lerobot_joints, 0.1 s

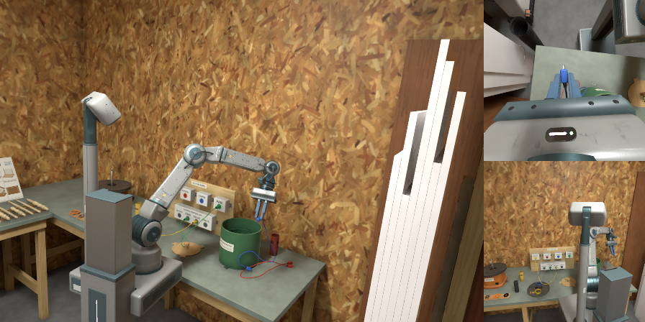R joints 16 36 -51 78 2 91 115, 332 -409 329, -47 1 -88, 0 100 1, 14. Torso joints 479. Base. Camera -1053 -821 892, 91 34 -22, 37 -93 8
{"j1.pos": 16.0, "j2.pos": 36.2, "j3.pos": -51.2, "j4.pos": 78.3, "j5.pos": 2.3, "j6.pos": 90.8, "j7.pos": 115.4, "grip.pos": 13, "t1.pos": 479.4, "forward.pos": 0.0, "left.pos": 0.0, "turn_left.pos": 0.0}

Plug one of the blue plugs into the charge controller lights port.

{"j1.pos": 12.0, "j2.pos": 31.5, "j3.pos": -51.6, "j4.pos": 75.1, "j5.pos": -4.5, "j6.pos": 91.6, "j7.pos": 108.8, "grip.pos": 0, "t1.pos": 479.4, "forward.pos": 0.0, "left.pos": 0.0, "turn_left.pos": 0.0}
